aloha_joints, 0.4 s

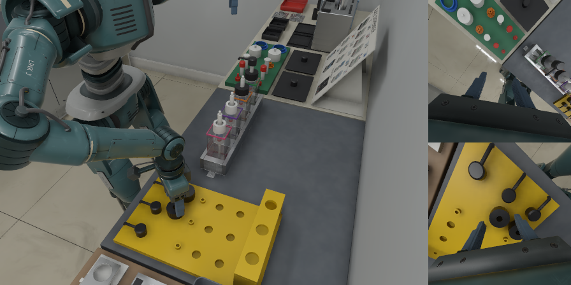R joints 85 58 -125 118 -113 58 18, 337 -263 61, -1 0 -100, -76 65 0, 63. L joints 108 109 -90 135 -83 106 -126, 238 419 316, 1 1 -100, 47 -89 0, 56. Torso joints 470. Base. Camera 629 -689 740, -28 68 -68, 92 39 0
[1.886, 1.906, -1.576, 2.351, -1.446, 1.847, -2.196, 0.51, 1.486, 1.016, -2.185, 2.052, -1.970, 1.004, 0.307, 0.57, 0.470, 0.000, 0.000, 0.000]

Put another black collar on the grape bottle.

[1.886, 1.906, -1.576, 2.351, -1.446, 1.847, -2.196, 0.51, 1.415, 0.977, -2.189, 1.985, -2.012, 0.951, 0.319, 0.57, 0.470, 0.000, 0.000, 0.000]
